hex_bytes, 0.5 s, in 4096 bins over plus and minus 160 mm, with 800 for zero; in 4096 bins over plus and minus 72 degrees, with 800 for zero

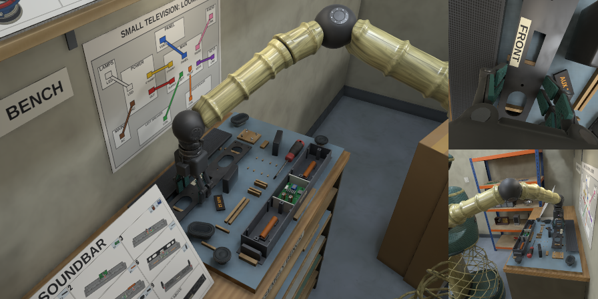R -97 849 873, 0 100 0, 84 0 -55, 68. Base. Camera 897, 0 62 78, 100 1 0

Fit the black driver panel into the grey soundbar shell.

88F95F52F7F77F96FC7A0800800800
